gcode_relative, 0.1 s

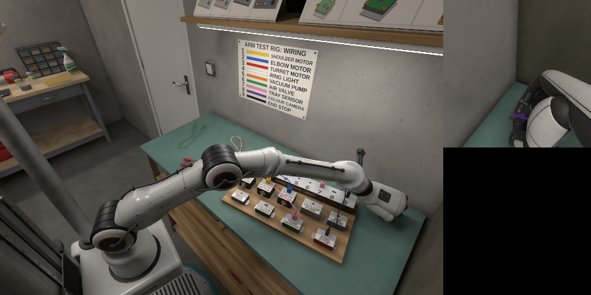R 922 -332 15, 50 17 -85, 36 -93 3, 0, tips 21 52 155, 26 79 158, 9 64 88, -15 62 79, -32 60 72. Base. Camera 159 -498 731, 38 70 -60, 85 -52 -7

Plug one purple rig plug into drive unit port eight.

G91 G1 X-0.1 Y0.0 Z-0.5
